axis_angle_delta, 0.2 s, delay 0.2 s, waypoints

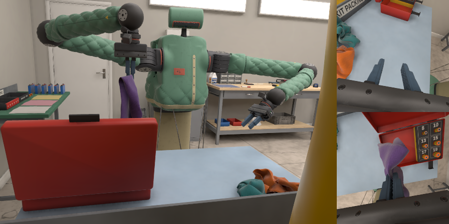R 708 -378 414, 0 -1 -100, 2 -100 1, 3. L 583 187 189, 17 -77 -62, -98 -18 -5, 40. Base. Camera 1623 -450 504, -95 23 -22, 22 97 4

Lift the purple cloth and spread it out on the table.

right position: -0.9 7.9 1.7; rotation: -0.26 0.52 0.81 0.2; gripper: 0.2
left position: -0.1 -0.6 0.2; rotation: -0.95 -0.13 0.29 7.9
base: 0.0 0.0 0.0
